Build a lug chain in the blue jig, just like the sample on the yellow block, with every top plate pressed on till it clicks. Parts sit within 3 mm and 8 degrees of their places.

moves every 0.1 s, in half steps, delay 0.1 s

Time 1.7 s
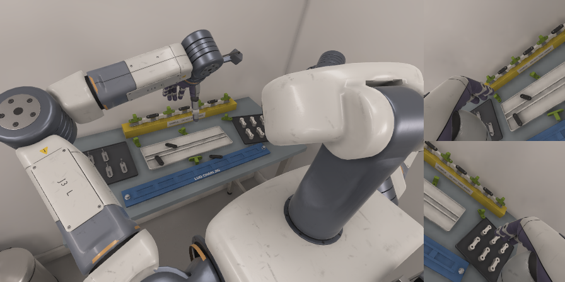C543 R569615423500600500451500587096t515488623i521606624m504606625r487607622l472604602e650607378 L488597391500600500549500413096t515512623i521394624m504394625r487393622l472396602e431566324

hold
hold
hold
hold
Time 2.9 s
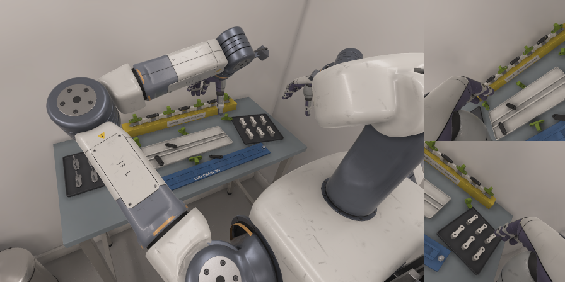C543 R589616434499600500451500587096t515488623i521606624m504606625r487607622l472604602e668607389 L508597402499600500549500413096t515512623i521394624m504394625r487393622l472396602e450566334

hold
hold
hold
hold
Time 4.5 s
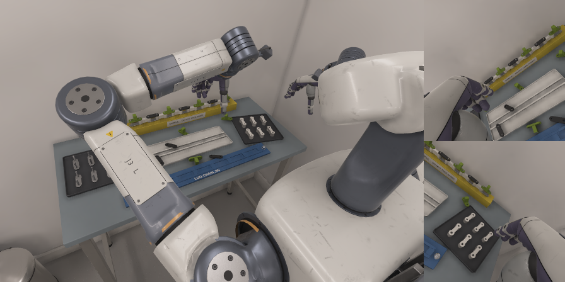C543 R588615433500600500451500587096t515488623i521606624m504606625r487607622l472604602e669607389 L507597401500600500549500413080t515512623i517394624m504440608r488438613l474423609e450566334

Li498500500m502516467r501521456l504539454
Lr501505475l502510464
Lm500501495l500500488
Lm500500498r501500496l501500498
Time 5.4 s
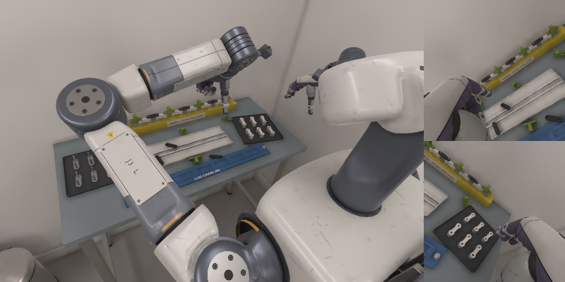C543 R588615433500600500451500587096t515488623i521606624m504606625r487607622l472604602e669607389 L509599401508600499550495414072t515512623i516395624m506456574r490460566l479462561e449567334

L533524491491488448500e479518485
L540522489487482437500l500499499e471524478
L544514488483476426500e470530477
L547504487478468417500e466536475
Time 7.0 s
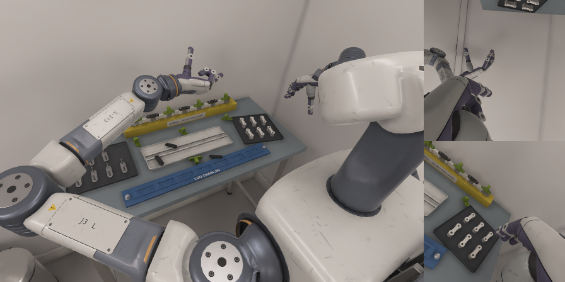C543 R588615433500600500451500587096t515488623i521606624m504606625r487607622l472604602e669607389 L490578419515462591408460499072t515512623i516394624m506456574r490460566l479461560e425596300

L319586510437436379500
L327608491441436383500
L344618471448436391500
L364620457453438401500
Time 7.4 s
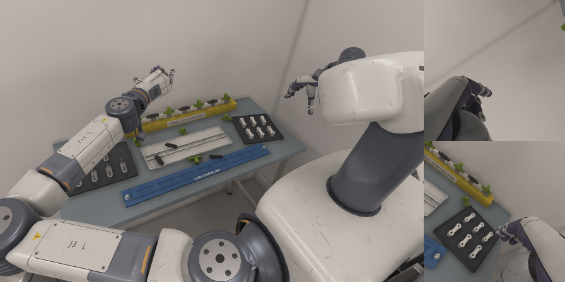C543 R588615433500600500451500587096t515488623i521606624m504606625r487607622l472604602e669607389 L451598420461518590415532457072t515512623i516394624m506456574r490460566l479461560e423601287

L387618445459440411500
L409610440465446424500
L428598437469450435500
L445584441472456446500
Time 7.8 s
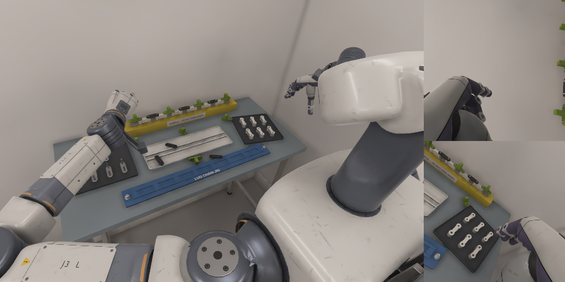C543 R588615433500600500451500587096t515488623i521606624m504606625r487607622l472604602e669607389 L429624408457566561468552421072t515512623i516394624m506456574r490460566l479461560e422604278

L461566449479464456500
L475548461484474469500
L485530474490482481500
L493514486
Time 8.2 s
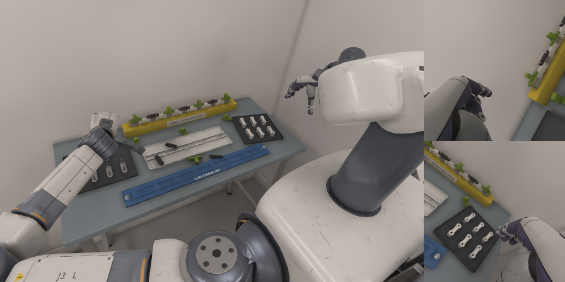C543 R588615433500600500451500587096t515488623i521606624m504606625r487607622l472604602e669607389 L422637397466584542501545411072t515512623i516394624m506456574r490460566l479461560e423604274

L498504496
L500500500500500500500
hold
hold
L504512501495496493500t500489501i500511501
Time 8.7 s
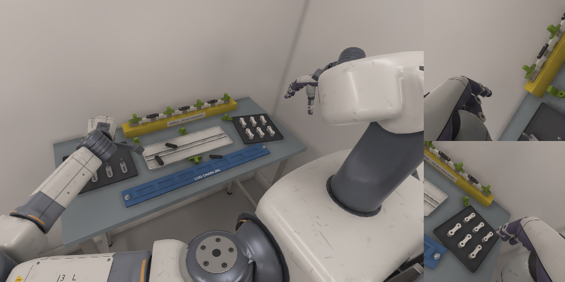C543 R588615433500600500451500587096t515488623i521606624m504606625r487607622l472604602e669607389 L421638396467586540505543410072t515512623i516394624m506456574r490460566l479461560e423604274

L509526502489490488500
L510538503484484482500t500487501i500514501
L512544505480480478500t500488500i500513500
L512548505476476472500t500487500i500513500
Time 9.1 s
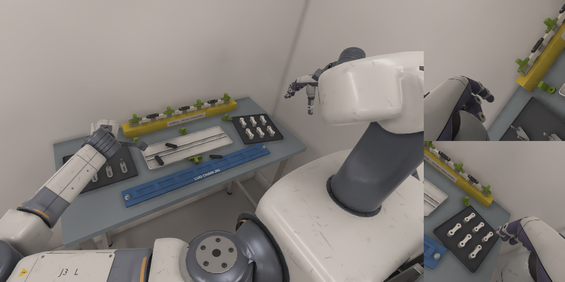C543 R588615433500600500451500587096t515488623i521606624m504606625r487607622l472604602e669607389 L424646396475593528518533407049t515498624i516411625m506456574r490460566l479461560e423606279

L515552504472474468500t500498500i500501500e502498551
L513552503473474470500t500487500i500511500m500500499r500500498l500500499
L510548503476476472500t500496500i500503500m500500501r500500499l501500500
L509544502481480476500t500497500m500500501r501500500
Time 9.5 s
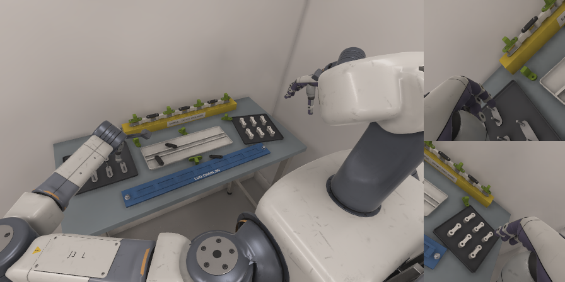C543 R588615433500600500451500587096t515488623i521606624m504606625r487607622l472604602e669607389 L427656396492599507539510409032t515486625i516422625m506456574r490460565l479461559e423606289

L507538501486486483500t500501500m500500501r500500501
L506532499492492491500
L504526501
L503516500
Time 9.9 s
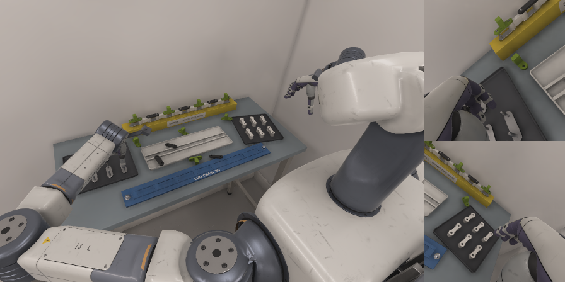C543 R588615433500600500451500587096t515488623i521606624m504606625r487607622l472604602e669607389 L428663396500600500546500411034t515487625i516420625m506456575r490460566l479461560e424609292

hold
L500500500
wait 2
L495510506
L493522512
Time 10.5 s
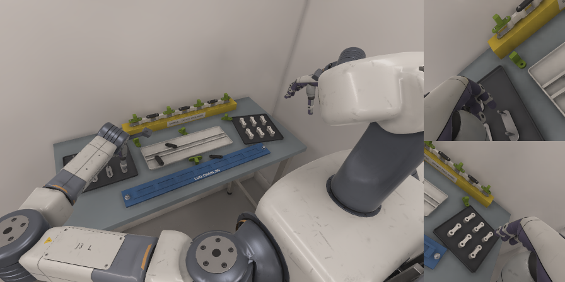C543 R588615433500600500451500587096t515488623i521606624m504606625r487607622l472604602e669607389 L429664396500600500546500411034t515487625i516420625m506456575r490460566l479461560e424609293

L492530509
L496530505
L499526502
L500520500
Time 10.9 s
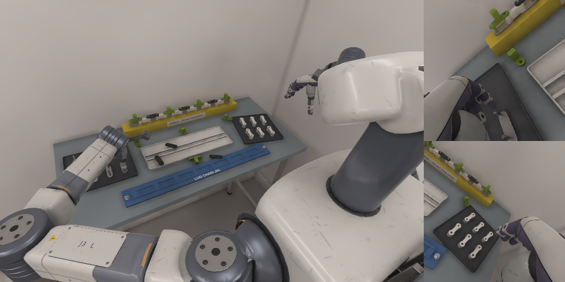C543 R588615433500600500451500587096t515488623i521606624m504606625r487607622l472604602e669607389 L427670398500600500546500411034t515487625i516420625m506456575r490460566l479461560e425612294

L500512500
hold
hold
hold
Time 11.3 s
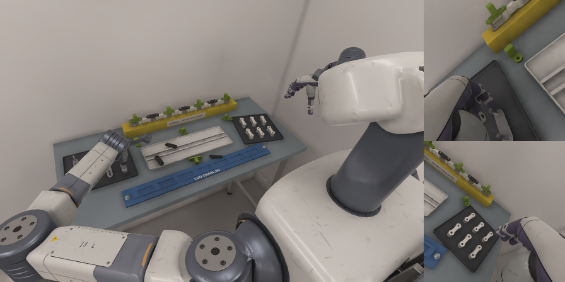C543 R588615433500600500451500587096t515488623i521606624m504606625r487607622l472604602e669607389 L427672398500600500546500411034t515487625i516420625m506456575r490460566l479461560e425612294

Lt500495500i499505500
hold
Lt500495500i500505500
Lt500495500i500505500
Lt500500499i500505500
Lt500498500i500503500m500500499
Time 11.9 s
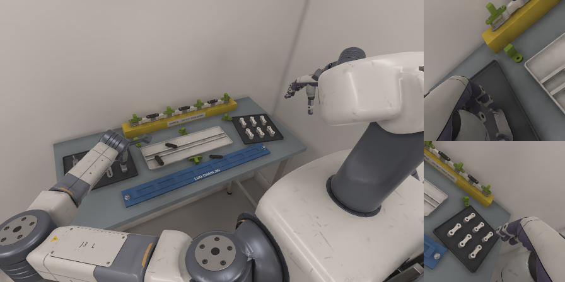C543 R588615433500600500451500587096t515488623i521606624m504606625r487607622l472604602e669607389 L427672398500600500546500411027t515483624i515426626m506456575r490460566l479461560e425612294

Lt500495499i501504499m500500497r500500498l500500498
Lr500500497
Lt500493499i500505499m500500497l500500497
Lm500500497r500500497
Lm500500497l500500498
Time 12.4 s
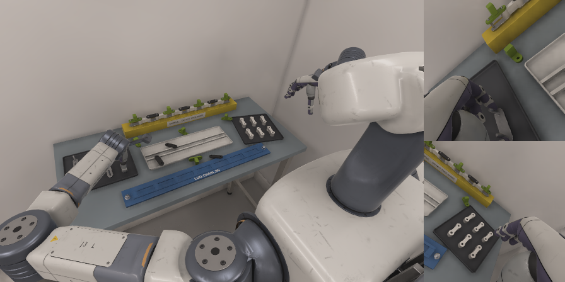C543 R588615433500600500451500587096t515488623i521606624m504606625r487607622l472604602e669607389 L427672398500600500546500411026t515482624i515426625m506456571r490460563l479461557e425612294

Lm500500497r500499498l500499498
hold
L500496500
L503484500r500499499l500500499
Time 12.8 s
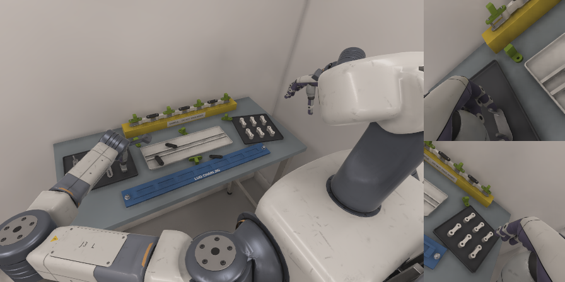C543 R588615433500600500451500587096t515488623i521606624m504606625r487607622l472604602e669607389 L427672398500600500546500411026t515482624i515426625m506456568r490459561l478460555e425612294

L509470502
L528462507498506499500
L551462514497514497500e500480516
L580474520498524496500
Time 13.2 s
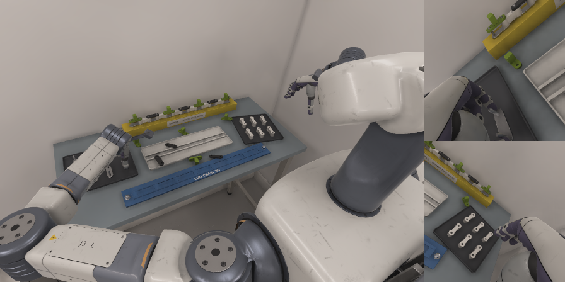C543 R588615433500600500451500587096t515488623i521606624m504606625r487607622l472604602e669607389 L433665399501600500542499409025t515481624i515426625m506456568r490459560l478460554e425610296

L597486524499528494500
L610496527498534493500
L609498529498536493500
L612500528496540492500e517504551
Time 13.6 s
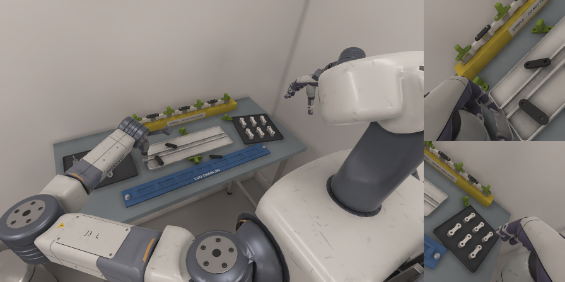C543 R588615433500600500451500587096t515488623i521606624m504606625r487607622l472604602e669607389 L454663405505600498521497402025t515481624i515426625m506456568r490459560l478460554e427611304

L612500528498540490500e519500552
L610500527499542492500
L610498527499542492500
L609498529498544490500
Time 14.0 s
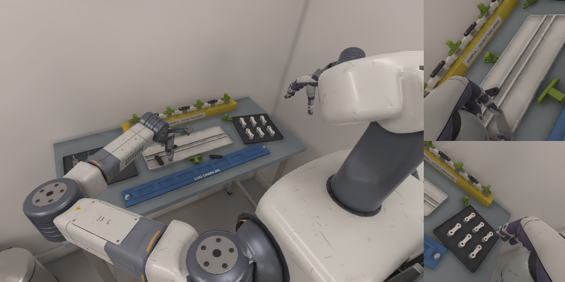C543 R588615433500600500451500587096t515488623i521606624m504606625r487607622l472604602e669607389 L477663410509599494491495401025t515481624i515426625m506456568r490459560l478460554e432612315

L611498530498544490500
L612500528498544490500
L613500527499544492500e549510567
L612500528499544492500e557508572
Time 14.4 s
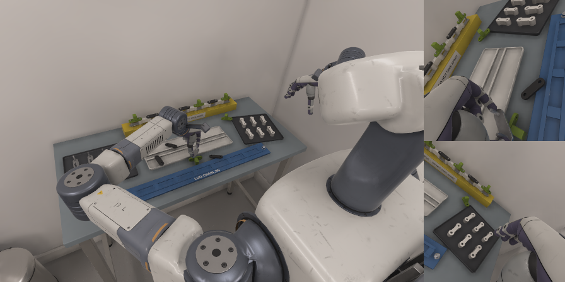C543 R588615433500600500451500587096t515488623i521606624m504606625r487607622l472604602e669607389 L500663416513599489460495409025t515481624i515426625m506456568r490459560l478460554e441614329

L612498528498544493500
L612500528496542492500
L612500528498540490500
L613500530499538492500
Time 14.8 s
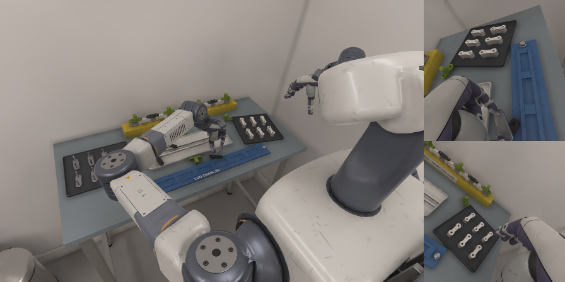C543 R588615433500600500451500587096t515488623i521606624m504606625r487607622l472604602e669607389 L523663421514597483434496425025t515481624i515426625m506456568r490459560l478460554e456617343

L610500527499538494500
L609500526499534494500e600498558
L600504524498530493500e597478552
L586508522499524494500e588472542
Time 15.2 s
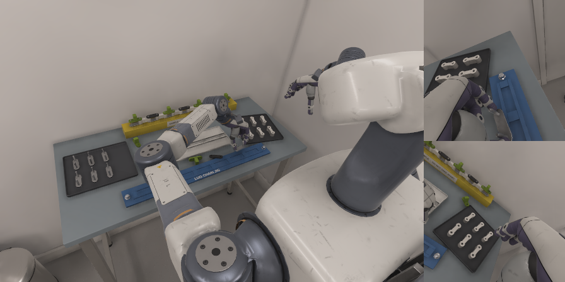C543 R588615433500600500451500587096t515488623i521606624m504606625r487607622l472604602e669607389 L545664426514596478417499444025t515481624i515426625m506456568r490459560l478460554e476617355

L566514518501518496500e575484529
L541522511501510498500e552502515
L522524505e530508507
L507518501
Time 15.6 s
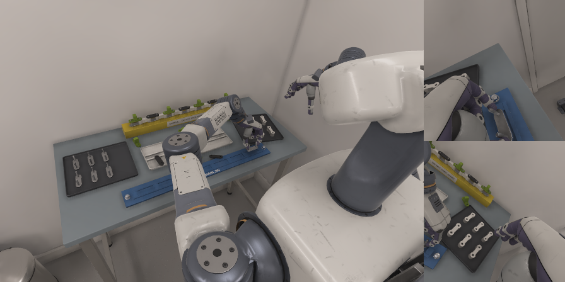C543 R588615433500600500451500587096t515488623i521606624m504606625r487607622l472604602e669607389 L555667429513596477413500451025t515481624i515426625m506456568r490459560l478460554e488615359

hold
L500500500
hold
hold
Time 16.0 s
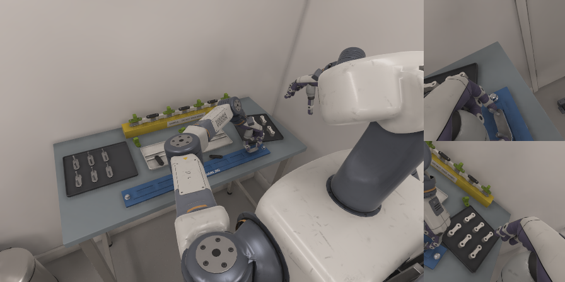C543 R588615433500600500451500587096t515488623i521606624m504606625r487607622l472604602e669607389 L555668429513596477413500451025t515481624i515426625m506456568r490459560l478460554e489616359

L500504500497500497500
L498510499494500498500
L499510502494500498500
L497504503
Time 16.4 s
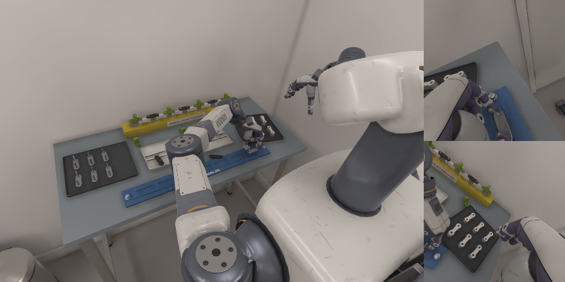C543 R588615433500600500451500587096t515488623i521606624m504606625r487607622l472604602e669607389 L555670429515595474413500451025t515481624i515426625m506456568r490459560l478460554e490617359

L496502505502500501500
L499500502506500502500
L500500500510500506500
L501502496514500509500
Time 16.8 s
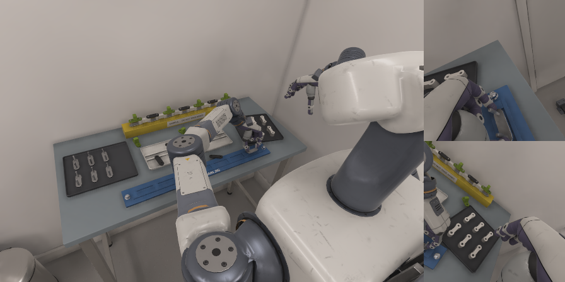C543 R588615433500600500451500587096t515488623i521606624m504606625r487607622l472604602e669607389 L555670429513597477413500451025t515481624i515426625m506456568r490459560l478460554e489617359

L504502493519500511500
L505502491524500512500
L505502491522500511500
L504502493518500510500
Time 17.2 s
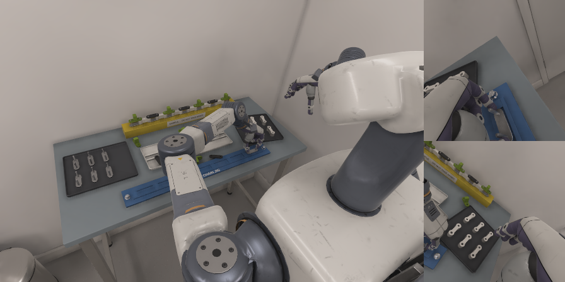C543 R588615433500600500451500587096t515488623i521606624m504606625r487607622l472604602e669607389 L555671428505600492413500451025t515481624i515426625m506456568r490459560l478460554e482615358

L504502495
L501500498504500501500
L500500500
hold
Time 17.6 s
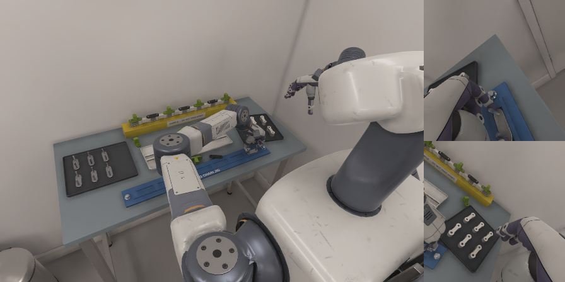C543 R588615433500600500451500587096t515488623i521606624m504606625r487607622l472604602e669607389 L556671428503600497413501451025t515481624i515426625m506456568r490459560l478460554e481614357

hold
Lt500497500i500503500
Lt501500500i500501500
Lt500502500i500498500
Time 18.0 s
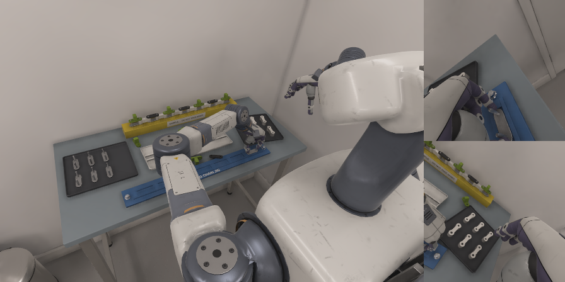C543 R588615433500600500451500587096t515488623i521606624m504606625r487607622l472604602e669607389 L556671428503600497413501451026t515482624i514425625m506456568r490459560l478460554e481615357

Lt500504500i500496500
Lt500504500i500496500
Li500497500m500500501r500500501l500500501
Lm500500503r500500502l500501502
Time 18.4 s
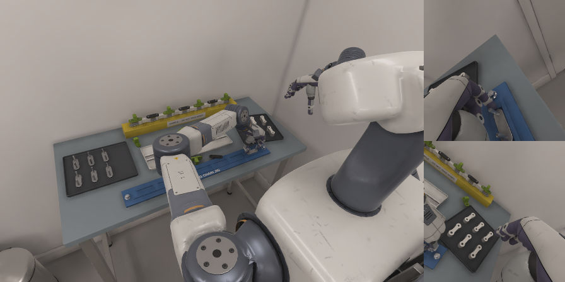C543 R588615433500600500451500587096t515488623i521606624m504606625r487607622l472604602e669607389 L556671428503600497413501451032t515486624i514421625m506456568r490459560l478460554e481615357

Lm500500505r500502503l501501504
L500492500i501499500r500502503l501501504
L500476500m500500503r500501503e496478505
L496458499500498500500m500500502
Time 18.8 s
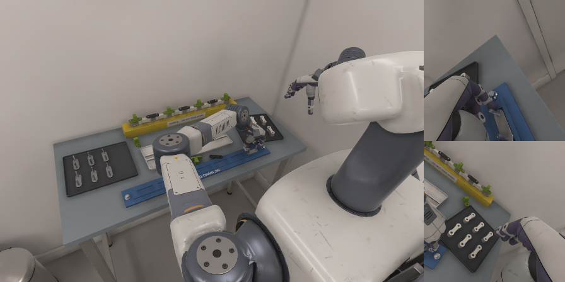C543 R588615433500600500451500587096t515488623i521606624m504606625r487607622l472604602e669607389 L556669428503600496413501451033t515487624i515420625m506456573r490461564l479461559e480613357

L485440496499494502500l500500501
L464436490499486502500r500500501
L433442483500478500500
L408462476500474500500
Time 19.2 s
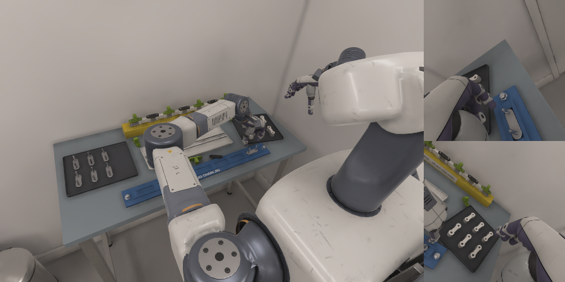C543 R588615433500600500451500587096t515488623i521606624m504606625r487607622l472604602e669607389 L549657426502600497418500443033t515487624i515420625m506457574r490460565l479461560e471605355

L395482472500472500500e409468453
Re501498498 L392496470499470502500e413474445
L392500470499468502500e416482438
L392500470499466502500e423482436
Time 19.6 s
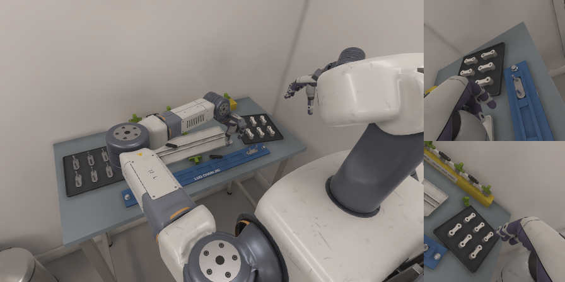C543 R588615434500600500451500587096t515488623i521606624m504606625r487607622l472604602e669607389 L527654420503600497432500427033t515487624i515420625m506457574r490460566l479461560e453600344

L389502470499466502500
L389500470499464502500
L392502470499464502500
L391500469500464503500
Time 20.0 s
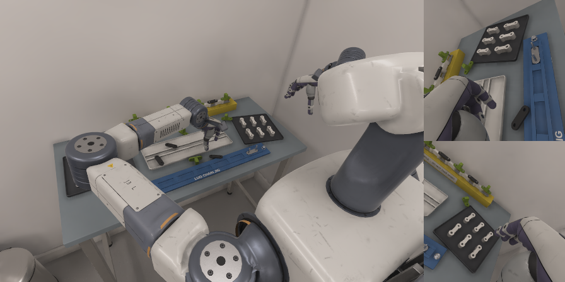C543 R588615433500600500451500587096t515488623i521606624m504606625r487607622l472604602e669608389 L504655414503600498453499412033t515487624i515420625m506457574r490460566l479461560e440597330

L392500470500464503500e454488430
L391500471499462502500e458488431
L392500470500462500500e463492432
L392502470500464500500e467498431
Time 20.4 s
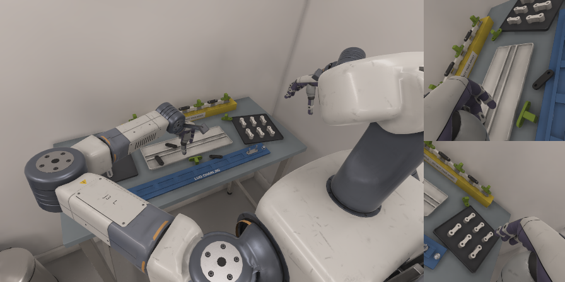C543 R588615433500600500451500587096t515488623i521606624m504606625r487607622l472604602e669607389 L482655408502600499478499403033t515487624i515420625m506457574r490460566l479461560e431596316

L392500470500464503500e473496436
L392500470499464502500e478496440
L391500471499464502500e481498442
L391500471499464502500e484498445
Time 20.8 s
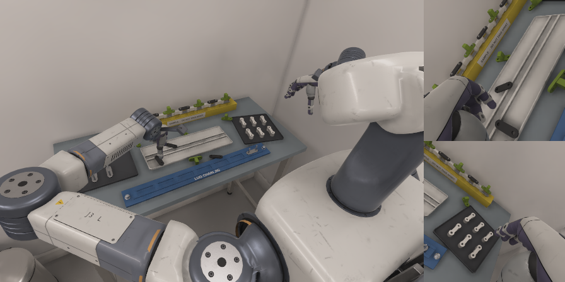C543 R588615433500600500451500587096t515488623i521606624m504606625r487607622l472604602e669607389 L459655402502600499503499400033t515487624i515420625m506457574r490460566l479461560e426595302

L392500470500466503500e487500447
L392500470500468503500e488502449
L389502470500468503500e492500454
L394504471500470500500e494500461
